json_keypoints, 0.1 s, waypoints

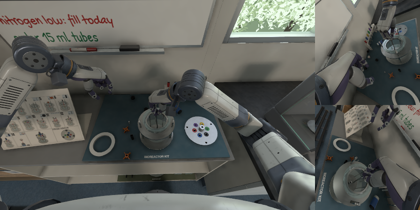R 443 0 1010, 2 2 -100, 49 87 2, 0, tips 15 43 123, 24 52 126, 6 49 124, -10 43 56, -22 42 51. L 472 216 1096, 1 0 -100, -65 76 -1, 21, tips 14 -22 124, 15 -72 126, 6 -44 74, -10 -40 66, -22 -39 60. Base. Head 0 50. Camera 127 0 1439, 64 0 -77, 0 -100 0
{"right": {"points": [440.7, -2.1, 1130.0, 437.7, -8.4, 1009.8, 447.5, 9.0, 1010.3], "thumb": [15.4, 43.3, 123.3], "index": [23.7, 52.4, 125.7], "middle": [6.1, 49.3, 124.1], "ring": [-10.2, 43.2, 55.7], "little": [-21.9, 42.0, 50.8]}, "left": {"points": [471.4, 217.0, 1216.2, 459.0, 232.2, 1096.0, 485.9, 200.7, 1096.4], "thumb": [14.5, -21.5, 124.3], "index": [15.2, -72.4, 125.6], "middle": [6.4, -43.5, 74.2], "ring": [-9.9, -40.2, 66.2], "little": [-21.5, -39.1, 59.8]}, "base": [0.0, 0.0, 0.000], "head": [-0.001, 0.874]}

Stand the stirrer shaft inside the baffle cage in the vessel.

{"right": {"points": [440.8, -2.0, 1125.8, 437.7, -7.9, 1005.6, 447.6, 9.5, 1006.2], "thumb": [16.2, 48.9, 121.1], "index": [22.2, 48.3, 123.7], "middle": [6.2, 48.2, 123.7], "ring": [-10.5, 42.6, 55.9], "little": [-21.2, 40.9, 51.8]}, "left": {"points": [471.1, 217.6, 1217.0, 458.7, 232.8, 1096.8, 485.4, 201.5, 1097.2], "thumb": [14.8, -21.2, 125.0], "index": [15.1, -72.5, 125.6], "middle": [6.3, -43.5, 74.3], "ring": [-9.9, -40.3, 66.6], "little": [-21.4, -39.2, 59.9]}, "base": [-0.3, -0.2, 0.000], "head": [-0.010, 0.872]}
